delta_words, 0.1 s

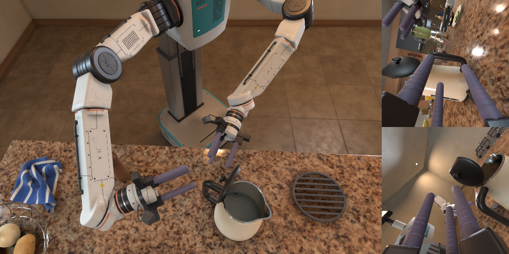R -39 612 243, 93 -12 34, 36 27 -89, 44. L 49 756 351, -42 14 -90, -40 86 32, 66. Camera 896, -4 84 54, 100 5 0

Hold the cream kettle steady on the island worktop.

R up 1 away 1 tipaway 0 L right 1 up 1
